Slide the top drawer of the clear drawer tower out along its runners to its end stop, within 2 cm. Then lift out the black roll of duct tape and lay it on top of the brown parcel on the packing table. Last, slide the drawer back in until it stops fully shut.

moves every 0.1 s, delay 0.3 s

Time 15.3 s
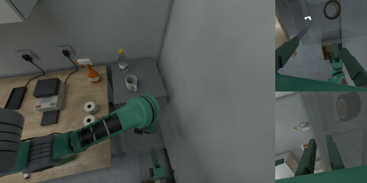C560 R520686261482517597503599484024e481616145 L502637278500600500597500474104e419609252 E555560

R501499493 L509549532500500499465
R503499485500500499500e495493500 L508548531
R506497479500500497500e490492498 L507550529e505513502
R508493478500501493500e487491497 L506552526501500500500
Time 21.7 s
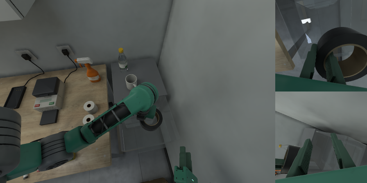C560 R556645257529531591561567458045e469612136 L504644293500600500597500474020e424613254 E555560

hold
B498501503
B491505513
B480510527
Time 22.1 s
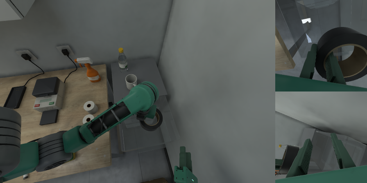C560 R556645257529531591561567458045e469613136 L504643293500600500597500474020e424611254 E555560

B470515542
B461518554
B453521564
B448523571
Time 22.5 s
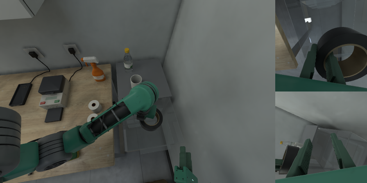C560 R556645257529531591561567458045e469613136 L505643293500600500597500474020e426611254 E555560

L498500499 B445525575
B444525577
B444525576
B446524573
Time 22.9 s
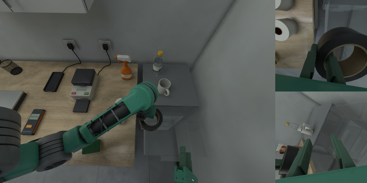C560 R556645257529531591561567458045e470613136 L504643293500600500597500474020e429611255 E555560

B452521565
B460518555
B470514543
B479510530
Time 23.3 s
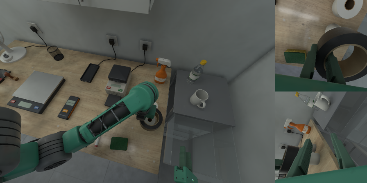C560 R556645257529531591561567458045e470613136 L504644293500600500597500474020e428611255 E555560

B489505515
B496505508
B495511515
B489521530
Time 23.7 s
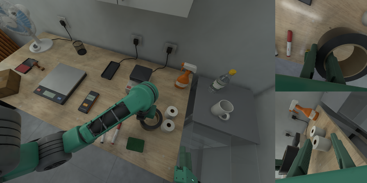C560 R556645257529531591561567457045e469613136 L504644293500600500597500474020e425611254 E555560

B481532545
B475540557
B470546566
B467551573
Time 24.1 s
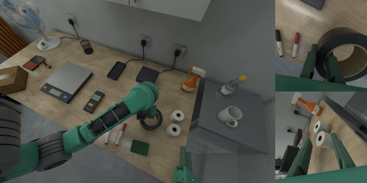C560 R556645257529531591561567458045e469613135 L504644293500600500597500474020e426611253 E555560

B466553577
B466553579
B467551576
B469549571
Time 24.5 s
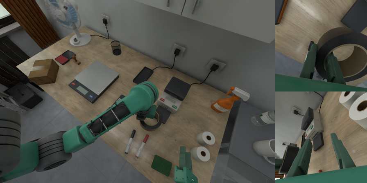C560 R556645257529531591561567458045e470613134 L504644293500600500597500474020e428611253 E555560

B473543561
B478535550
B484526538
B491516524
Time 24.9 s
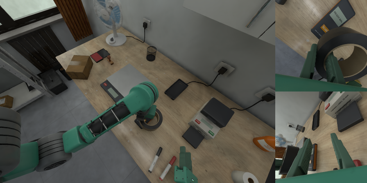C560 R556645257529531591561567458045e470613134 L504644293500600500597500474020e428611253 E555560

hold
hold
hold
hold
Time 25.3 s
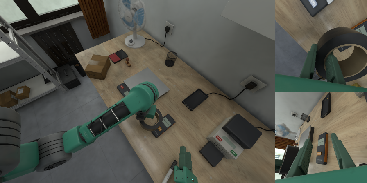C560 R555645257529531591560567457045e469613135 L504644293500600500597500474020e425611253 E555560

hold
hold
hold
L494499507500498500500
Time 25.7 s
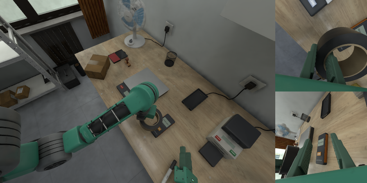C560 R556645257529531591561567458045e469613136 L504644293500600500597500474020e424611254 E555560

L486499516500496500500
L474498528500493499500
L466497538500491499500
L459497545500489500500
